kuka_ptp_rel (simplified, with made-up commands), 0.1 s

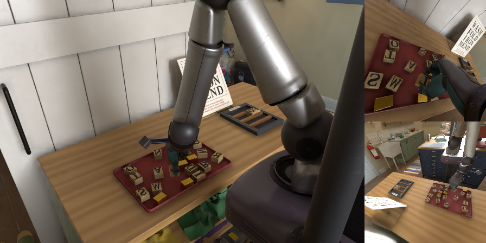R joints -27 35 1 130 74 -31 -24, 427 97 64, 0 0 -100, 90 -44 0, 18, tips 15 24 124, 15 70 125, 7 44 65, -10 41 57, -21 41 52. Torso joints 747. Base. Camera -162 501 636, 70 -52 -49, -62 -79 -3

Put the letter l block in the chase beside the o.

PTP_REL {A1 2.02, A2 -1.21, A3 -0.96, A4 0.77, A5 -3.10, A6 1.45, A7 0.03}
GRIP(2.7)
SET_middle({middle_x 0.0, middle_y 1.0, middle_z -1.5})
